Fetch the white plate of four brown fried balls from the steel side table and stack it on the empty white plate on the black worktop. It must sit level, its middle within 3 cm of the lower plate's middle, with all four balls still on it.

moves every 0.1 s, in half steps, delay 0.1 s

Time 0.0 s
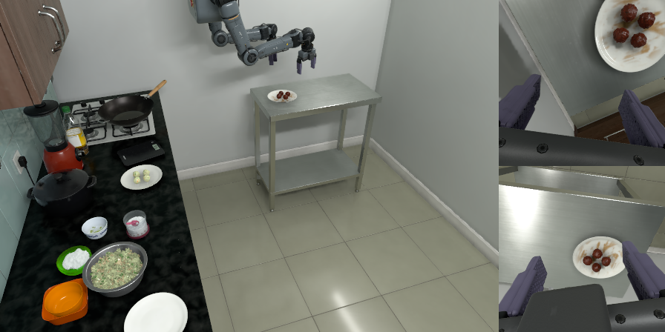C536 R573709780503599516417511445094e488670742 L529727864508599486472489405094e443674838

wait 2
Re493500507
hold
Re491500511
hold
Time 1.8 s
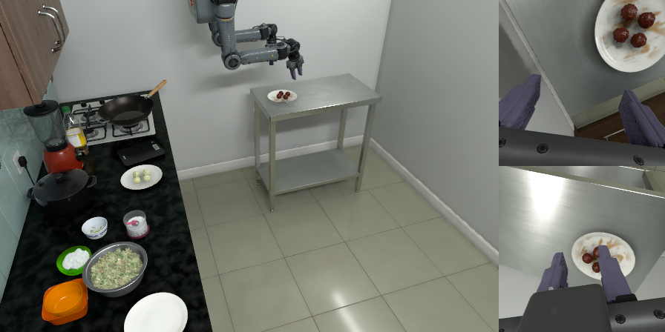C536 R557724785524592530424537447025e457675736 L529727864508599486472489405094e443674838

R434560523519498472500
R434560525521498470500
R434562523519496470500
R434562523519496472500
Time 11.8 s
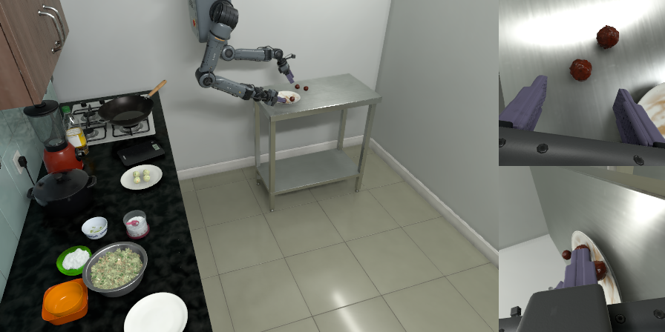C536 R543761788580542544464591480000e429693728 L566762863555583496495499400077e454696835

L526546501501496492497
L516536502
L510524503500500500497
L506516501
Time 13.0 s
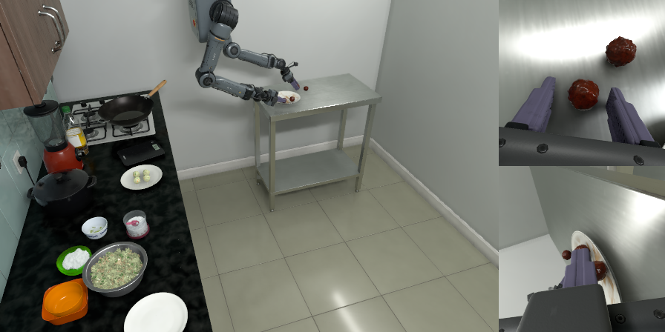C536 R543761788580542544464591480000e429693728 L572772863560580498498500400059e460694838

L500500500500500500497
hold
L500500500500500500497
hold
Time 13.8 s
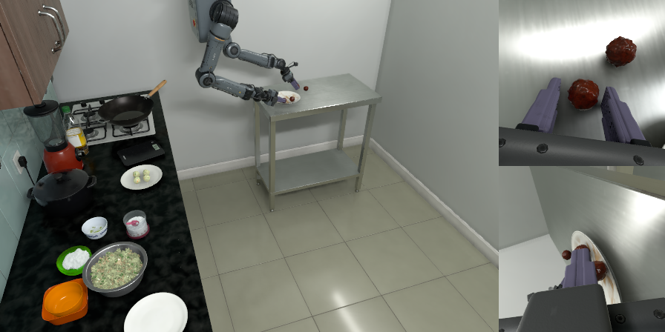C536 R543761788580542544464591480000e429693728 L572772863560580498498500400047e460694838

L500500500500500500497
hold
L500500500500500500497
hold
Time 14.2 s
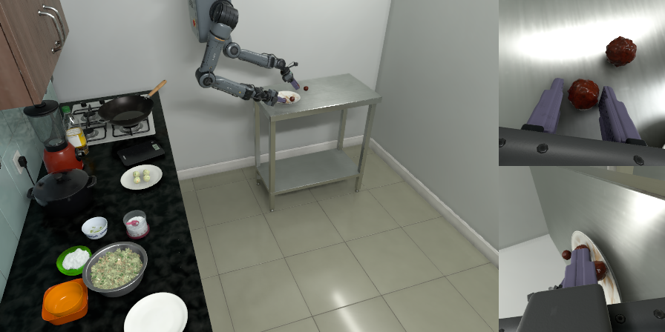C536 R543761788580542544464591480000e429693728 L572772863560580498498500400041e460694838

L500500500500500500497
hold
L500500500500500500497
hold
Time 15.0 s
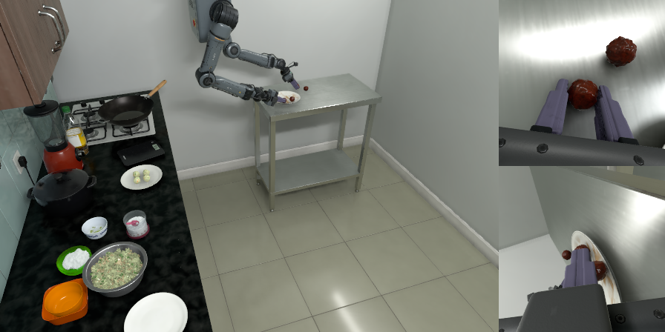C536 R543761788580542544464591480000e429693728 L572772863560580498498500400034e460694838

L500482496
L493466487e474508487
L483454474e458514482
L471454453e443516478
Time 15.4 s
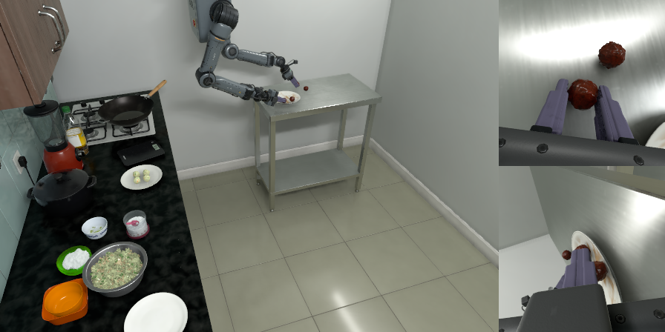C536 R543761788580542544464591480000e429693728 L571765860560580498498500400034e455696835

L463458434e435516475
L455472422e433512477
L453486421e435508477
L453502421e440506482
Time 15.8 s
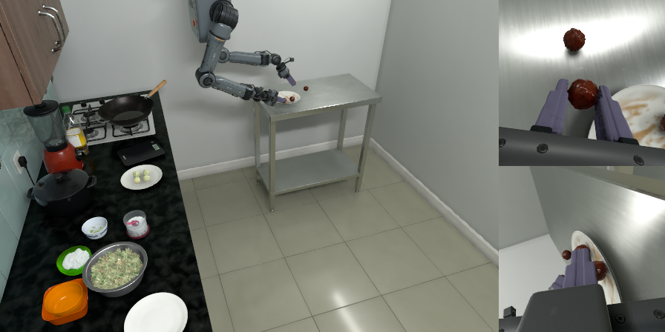C536 R543761788580542544464591480000e429693728 L561759845560580498498500400034e440698830

L453516421e448504484
L458530430e460500482
L468540445e474498485
L480540466e489498491
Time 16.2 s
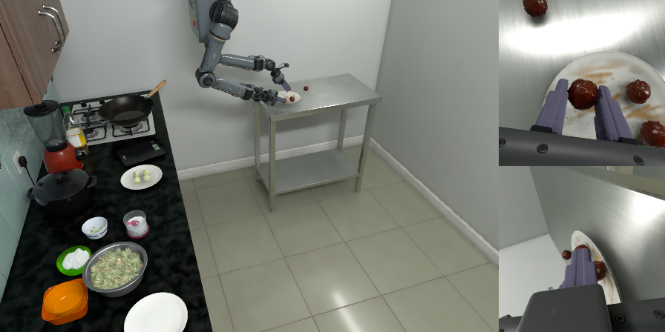C536 R543761788580542544464591480000e429693728 L552764829560580498498500400034e431699826

L490534483e497502506
L495524492e501502512
L498518498
hold
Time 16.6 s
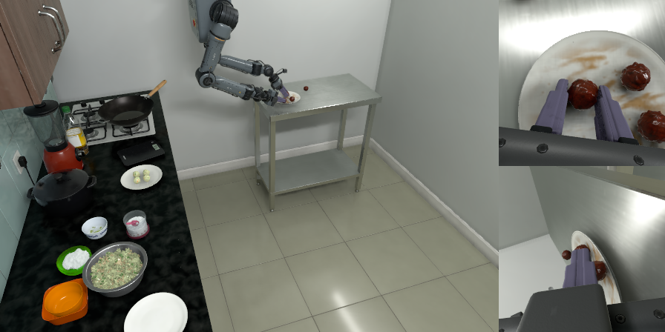C536 R543761788580542544464591480000e429693728 L551770827560580498498500400034e431699827

hold
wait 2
L500500500500500500520
hold
hold
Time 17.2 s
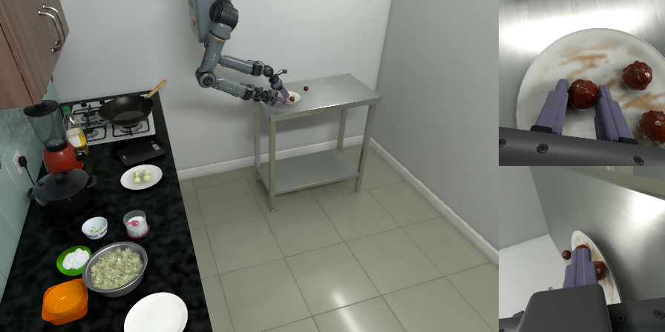C536 R543761788580542544464591480000e429693728 L551771827560580498498500400034e431699827

hold
hold
hold
hold
L500490502
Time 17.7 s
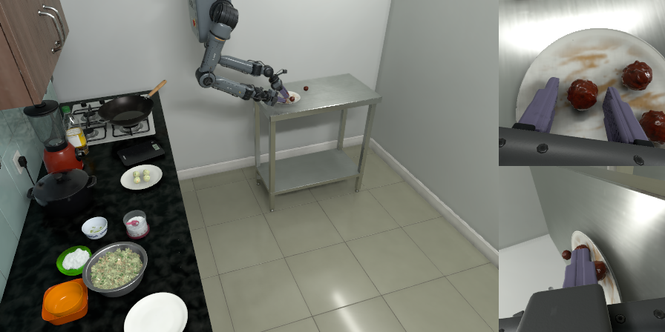C536 R543761788580542544464591480000e429693728 L551771827560580498498500400054e431699827

L502476504e495498489
L514460517
L532450533
L556458552
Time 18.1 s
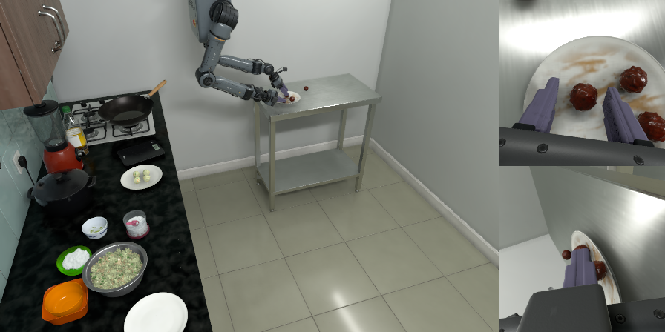C536 R543761788580542544464591480000e429693728 L553764829560580498498500400054e433699826

L575476564
L584496565e587492537
L585510563
L581526560
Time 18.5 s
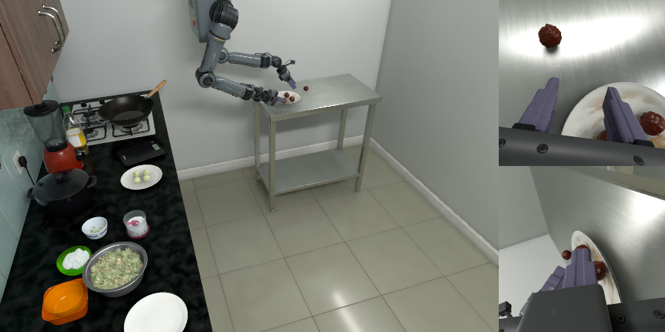C536 R543761788580542544464591480000e429693728 L569761843560580498498500400054e451697833

L578538552e602464529
L562542535e593460520
L544538519e576460516
L525532507502500500500e556466512
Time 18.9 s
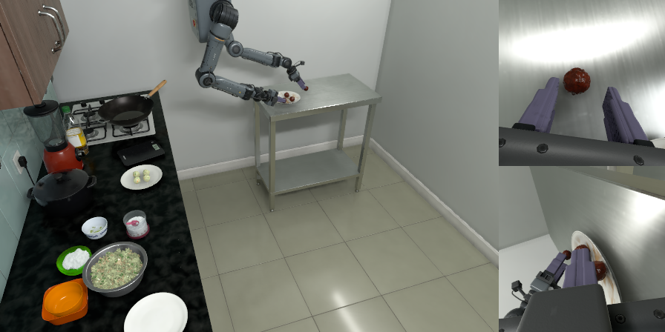C536 R543761788580541544464591480000e429693728 L585768852560580498497499400054e471688839

L514522502e537476510
L506512501e519488506
L502504502
hold
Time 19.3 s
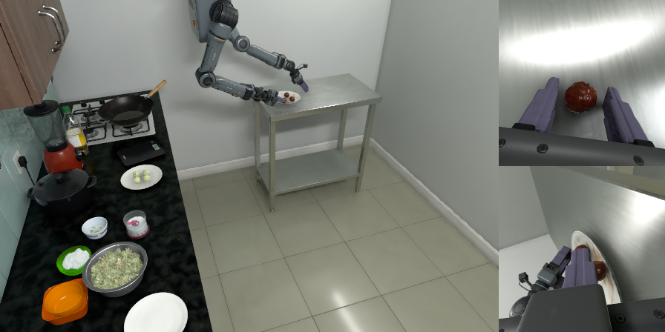C536 R543761788580542544464591480000e429693728 L588772853560580498497500400054e476685840

hold
L500500500500500500497
L500500500500500500496
hold
hold
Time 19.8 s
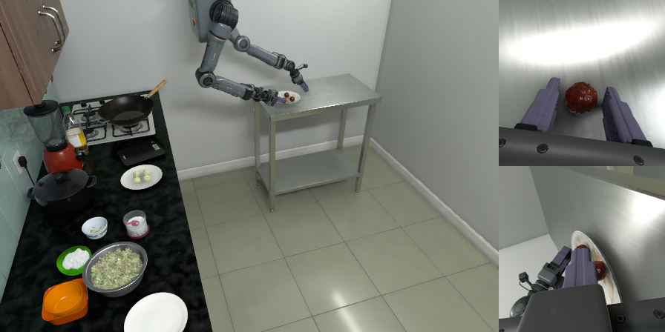C536 R543761788580542544464591480000e429693728 L588772853560580499497500400050e477685840

L500500500500500500497
hold
L500500500500500500497
hold
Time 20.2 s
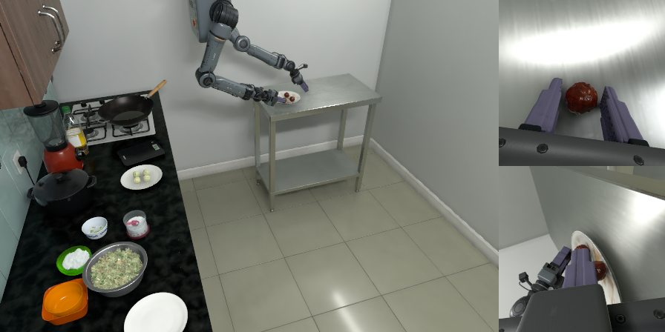C536 R543761788580542544464591480000e429693728 L588772853560580499497500400044e477685840

L500500500500500500497
hold
L500500500500500500497
hold
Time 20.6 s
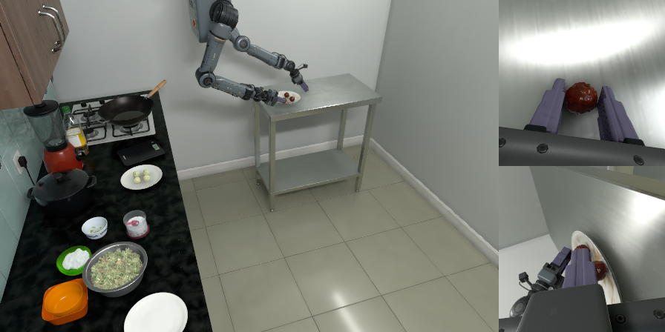C536 R543761788580542544464591480000e429693728 L588772853560580499497500400038e477685840

L500500500500500500497
hold
L500500500500500500497
hold
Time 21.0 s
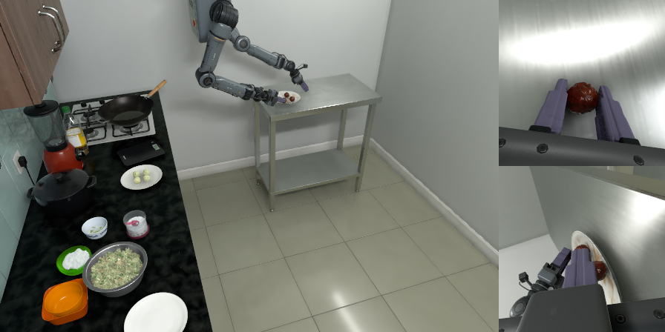C536 R543761788580542544464591480000e429693728 L588772853560580499497500400034e477685840

hold
hold
Le495504511
hold
L498494500
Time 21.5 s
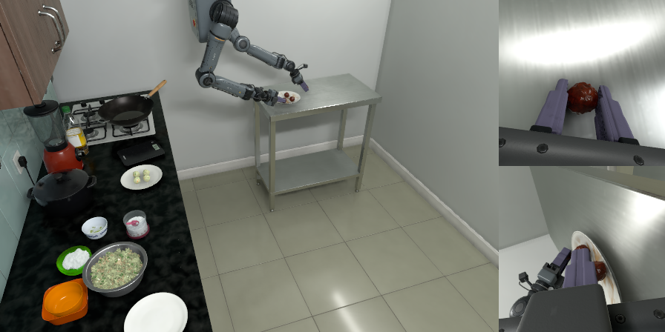C536 R543761788580542544464591480000e429693728 L588772853560580499498500400034e476685842

L498482496
L487468489
L470454481e437536473
L450448467e415542477
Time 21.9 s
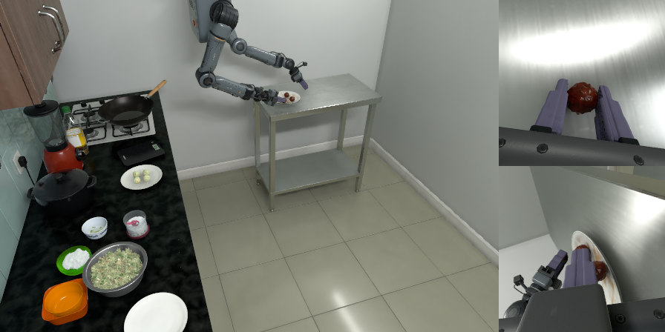C536 R543761788580542544464591480000e429693728 L585765851560580498497500400034e468690837

L433452455e405540474
L422462448e401534475
L417472443e404524470
L415482443
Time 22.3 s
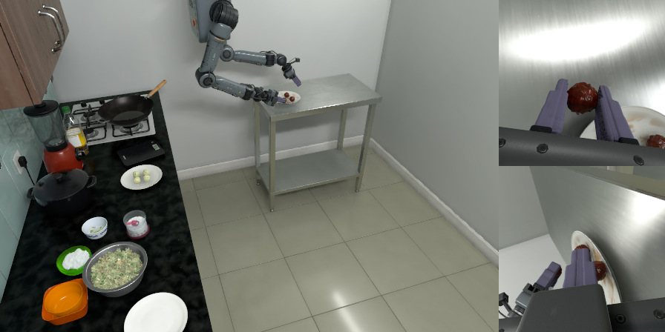C536 R543761788580542544464591480000e429693728 L568756840560580499497500400034e446698832

L415492443
L415506443
L415518443e419500479
L424532450e430496486
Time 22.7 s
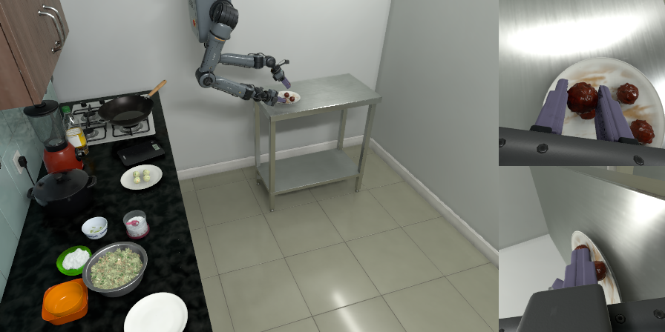C536 R543761788580542544464591480000e429693728 L549757828560580499498500400034e427699825

R500500500 L435548459e446494488
L455550471e467496492
L474546483e487498495
L489536493e500500498
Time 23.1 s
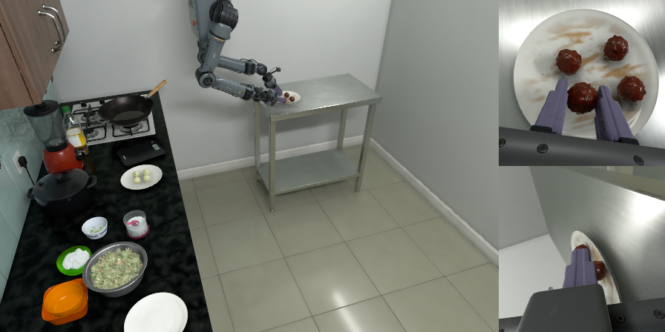C536 R543761788580542544464591480000e429693728 L539767821560580499498500400034e419698823

L498524498e504502502
L500512500
hold
hold
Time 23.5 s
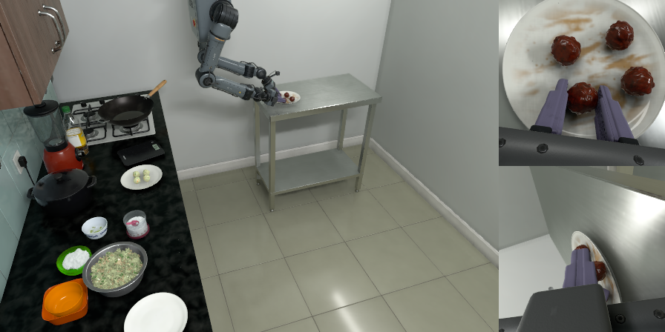C536 R543761788580542544464591480000e429693728 L538771820560580499498500400034e420698823

L500500502498500500515
hold
L500500500500500500500
hold
hold
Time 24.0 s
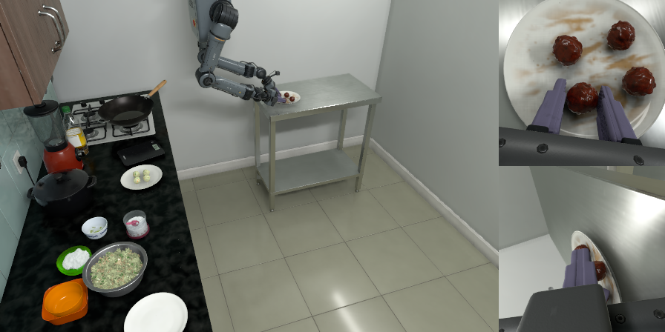C536 R543761788580542544464591480000e429693728 L538771821560580498498500400049e420698823

L498494500
L494482501
L489464507500498502500
L484444516500494502500
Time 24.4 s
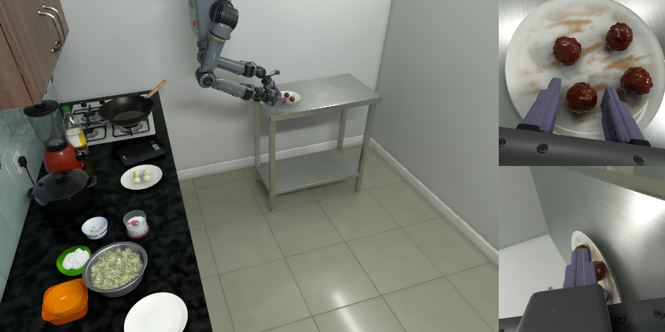C536 R543761788580542544464591480000e429693728 L537768821560580498498500400049e417697823

L477428531500492502500e466496504
L473420545500492504500e467496514
L474420557500494504500e473496507
L477424563500494502500e482492484
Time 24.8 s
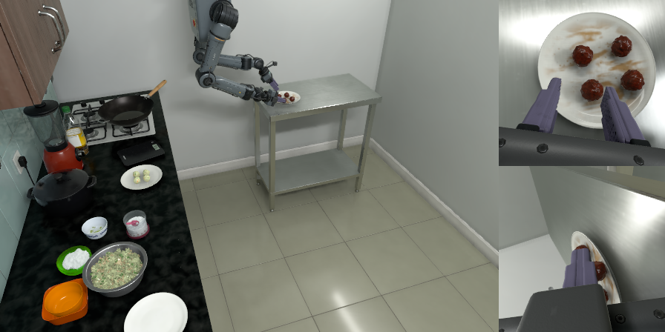C536 R543761788580542544464591480000e429693728 L532751829558581502503500400049e410696824

L483444548500494502500e489496493
L492476521e494504523
Le496508541
R498500502500500500513 L499494510e496506533
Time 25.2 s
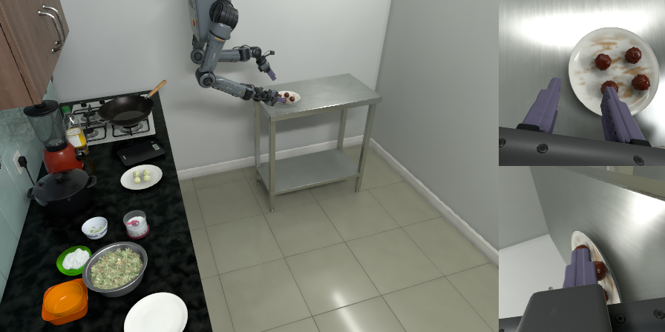C536 R543761788580542544464591480000e429693728 L529742837557582504506500400049e408697826

R488500503500498500500 L490468535498496502500e497498492
R473500509500494500500 L481444564498492502500e499494474
R452500517500488502500 L476436575500492502500e502498484
R437500529500484502500 L476438579500494504500e510502495
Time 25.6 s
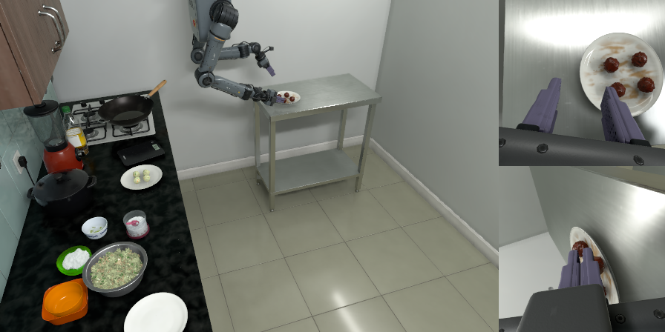C536 R539761789578542546464591479013e426692726 L526734846556583505510499400049e408696824

R432502538500484500500 L482446572500494504500
R438506539500484500500 L487456562500494502500
R455508531500488500500 L489470543e517500490
R476506517500494500500 L495482527500496500500e508502501
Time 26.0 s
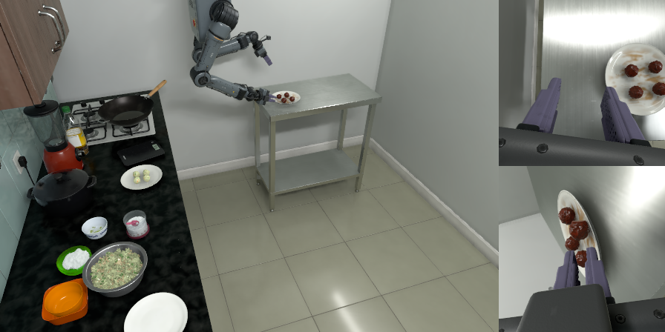C536 R525762797572542555466591474013e422690724 L522723861554584507514500401049e412696821

R489502511500496500500 L498492514
R498500504 L500498502500500500500
hold
hold
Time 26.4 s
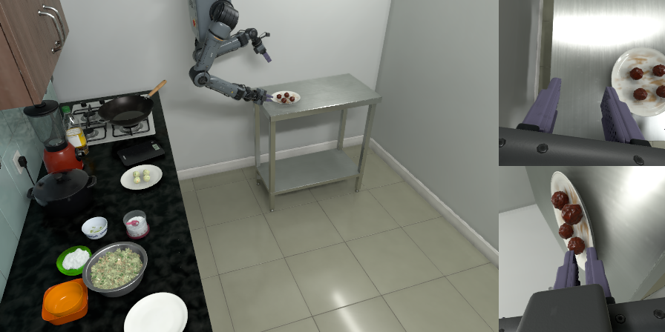C536 R523762799571542557467591473013e422690724 L522721863554584508515500401049e413696821

R504504502
R508512503 L500500500
R515520510
R520526516
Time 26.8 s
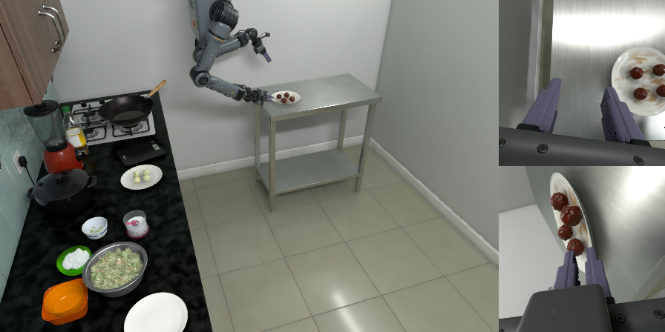C536 R524764800571542557467591473013e424691725 L522721863554584508515500401049e413696821

R526526519
R526522521
R522516520
R516512514
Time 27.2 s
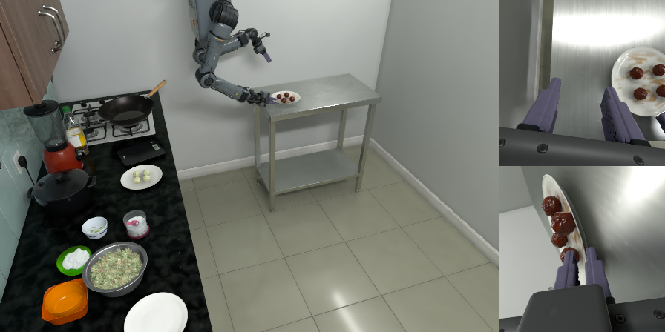C536 R529769804571542557467591474013e431694729 L522721864554584508515500401049e413696821

R511510509
R509506507
R507502505
hold
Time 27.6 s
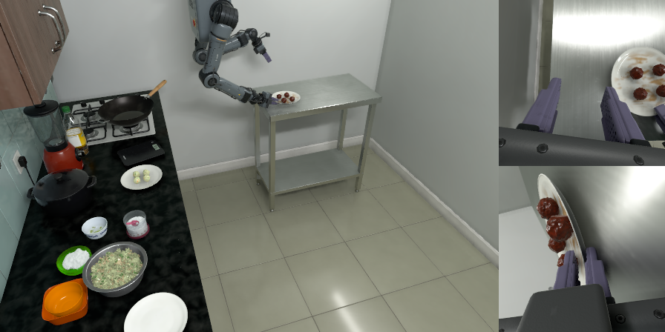C536 R532771806571542557467591474013e434695731 L522721863554584508515500401049e413696821

hold
hold
hold
hold
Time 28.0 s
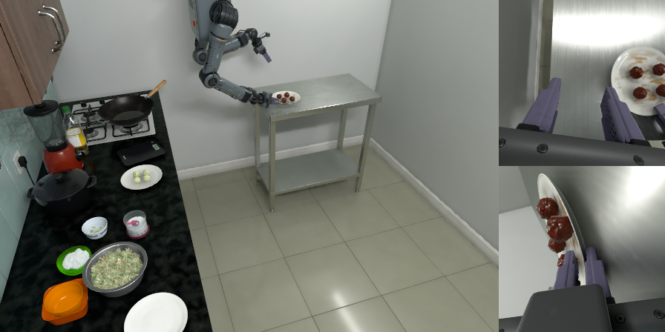C536 R532771806571542557467591473013e434695731 L522721863554584508515500401049e413696821

R502502500500500500487
hold
hold
hold
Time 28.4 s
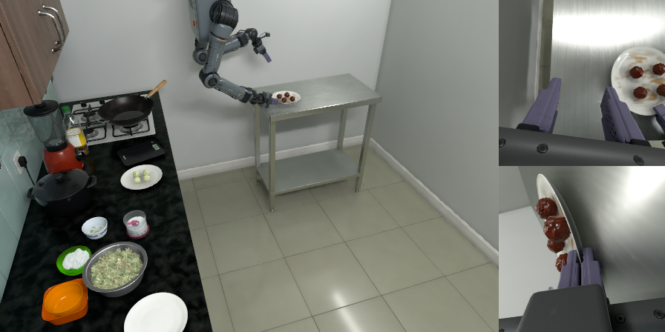C536 R532772806570543557467590473004e434695731 L522721864554584508515500401049e413696821

R500496502
hold
hold
hold
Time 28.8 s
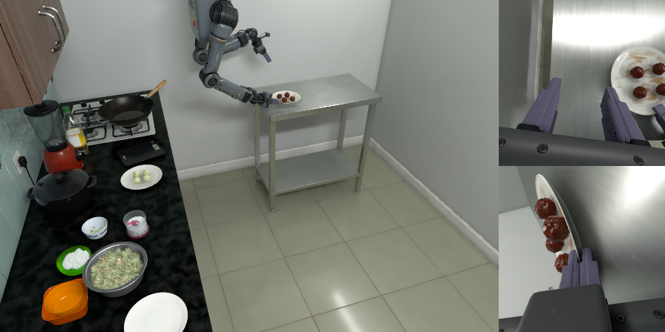C536 R532772806570543556466590473004e434695731 L522721864554584508515500401049e413696821

R502496500
R502490500
R500484500
R500476500
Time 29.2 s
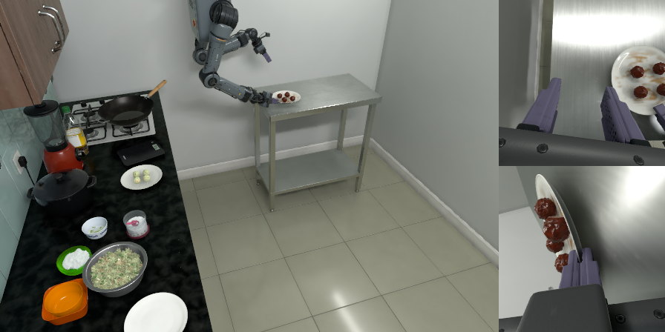C536 R532770806570544556466590473004e433695731 L522721864554584508515500401049e413696821

R500474500
R502476500
R500486500
R500494502
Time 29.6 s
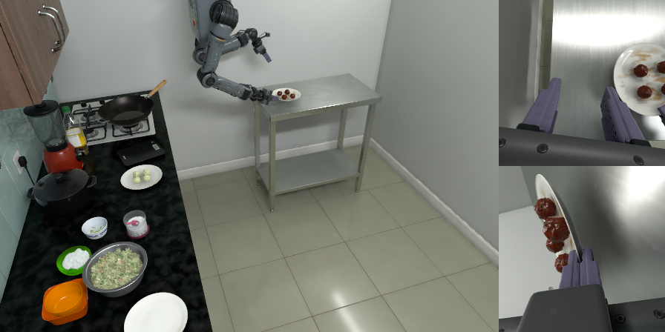C536 R532766806570544556466590473004e431694730 L522721863554584508515500401049e413696821

hold
R502496500504500496500
hold
hold
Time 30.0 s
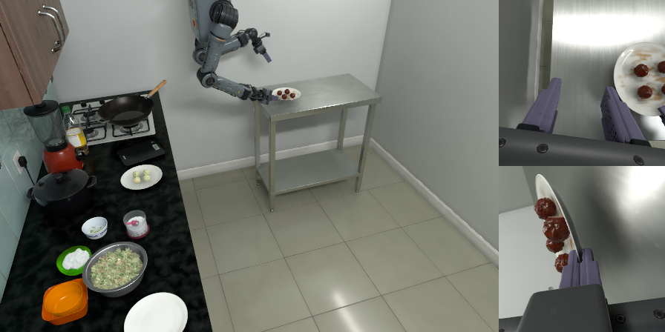C536 R532766806570543557467590473004e431694730 L522721863554584508515500401049e413696821

R500490500
R502480500502502498500
R504464496502504498500
R507448491504506496500
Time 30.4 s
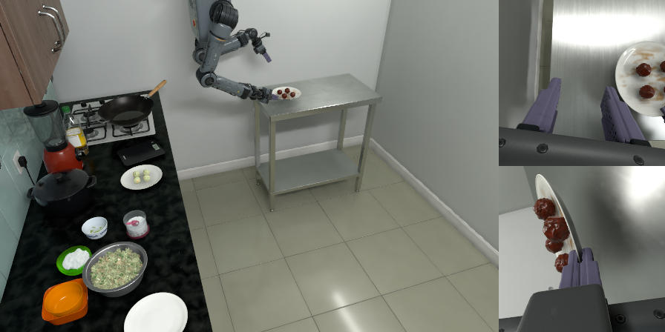C536 R532762806571543556466590474004e429693730 L522721864554584508515500401049e413696821

R516434478504510496500e478490484
R525424467502514498500e483492472
R535422450502516498500e483492476
R543426437504516496500
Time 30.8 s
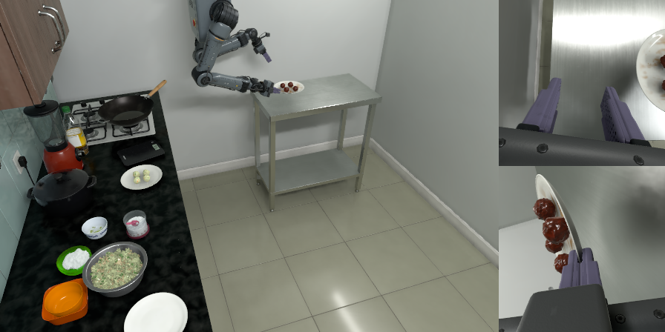C536 R537747798576543548463590477004e424691726 L522721863554584508515500401049e413696821

R547438433504514496500
R547452433502514496500
R540464441502512496500
R531474454502510496500
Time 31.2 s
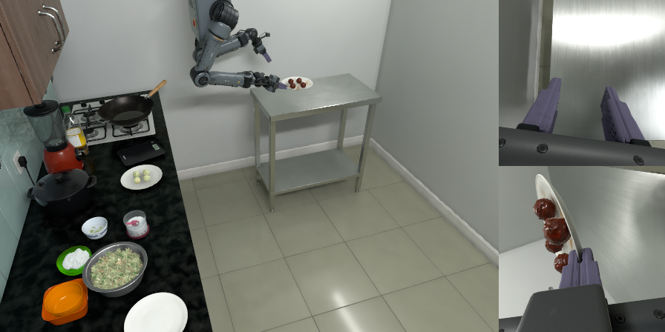C536 R547736784581542541462591482004e423691724 L522721863554584508515500401049e413696821

R521484470
R512490483502502496500
R507494491
hold
